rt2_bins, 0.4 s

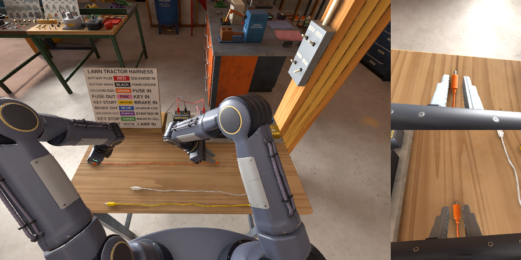R 452 -73 46, -1 -67 -74, -100 2 0, 22. L 448 452 46, 0 67 -75, 100 0 0, 22. Base. Head 0 49. Camera 52 2 692, 66 0 -75, 0 -100 0

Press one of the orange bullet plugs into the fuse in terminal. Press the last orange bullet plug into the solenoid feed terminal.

0 128 124 108 105 129 129 203 128 132 108 152 127 128 203 128 128 128 128 128
